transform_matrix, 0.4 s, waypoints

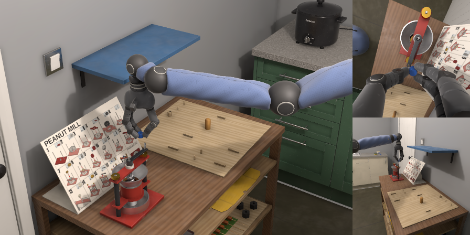R 1071 -308 1082, -1 0 -100, 98 -21 -1, 10, tips 0 -16 176, 15 16 178, -15 17 178. Base. Camera 760 1350 2129, 9 -86 -51, -99 -10 -1
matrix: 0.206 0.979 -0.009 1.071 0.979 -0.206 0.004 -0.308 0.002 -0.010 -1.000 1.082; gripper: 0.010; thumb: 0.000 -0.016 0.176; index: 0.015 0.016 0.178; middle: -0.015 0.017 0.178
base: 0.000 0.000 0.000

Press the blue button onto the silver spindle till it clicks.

matrix: 0.205 0.979 -0.010 1.096 0.979 -0.205 0.005 -0.250 0.002 -0.011 -1.000 1.062; gripper: 0.000; thumb: 0.000 -0.008 0.173; index: 0.015 0.011 0.176; middle: -0.015 0.009 0.175
